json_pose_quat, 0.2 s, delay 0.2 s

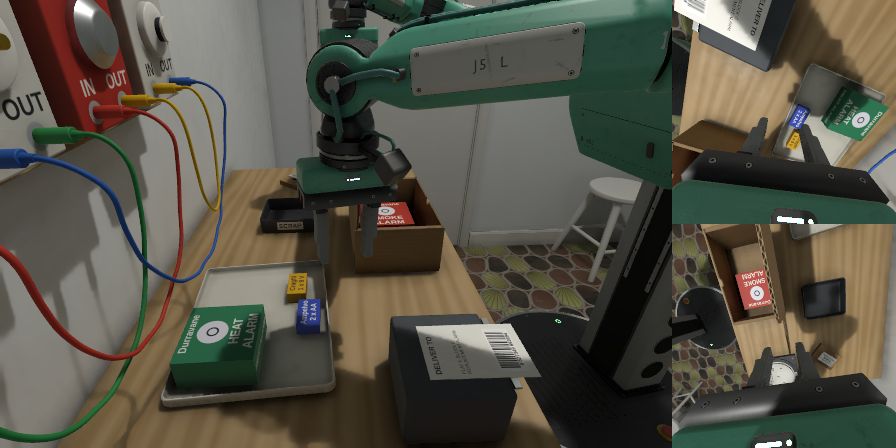R 673 -144 1105, 1 9 -100, 99 -16 0, 34. L 763 242 982, 4 -1 -100, 99 9 4, 48. Base. Camera 838 644 1245, -14 -86 -48, -98 18 -3
{"right": {"position": [0.673, -0.144, 1.105], "rotation": [0.030, -0.762, -0.646, -0.035], "gripper": 0.034}, "left": {"position": [0.763, 0.242, 0.982], "rotation": [0.018, 0.673, 0.740, 0.009], "gripper": 0.048}, "base": [0.000, 0.000, 0.000]}

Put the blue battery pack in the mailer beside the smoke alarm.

{"right": {"position": [0.674, -0.146, 1.104], "rotation": [0.031, -0.762, -0.646, -0.035]}, "left": {"position": [0.815, 0.216, 0.911], "rotation": [0.000, 0.762, 0.647, 0.008]}}
